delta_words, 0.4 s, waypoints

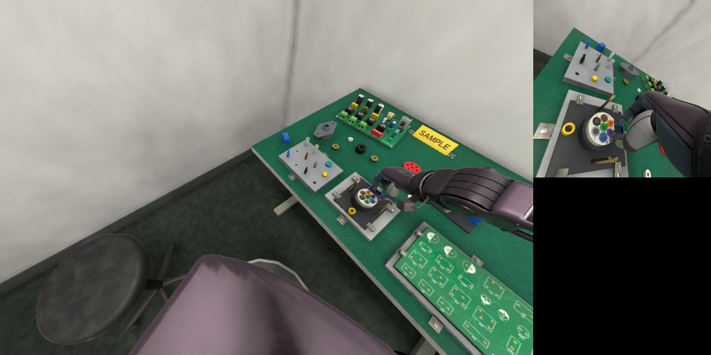R 299 423 225, 0 100 0, -12 0 99, 8, tips 13 25 104, 13 54 106, 6 37 61, -9 34 55, -18 33 49. Base. Camera 1255, 0 84 54, 100 0 0

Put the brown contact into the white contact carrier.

R left 49 up 31 away 49 tipaway 0 open 1t500500500i500500500m500500500r500500500l500499501 B500500500
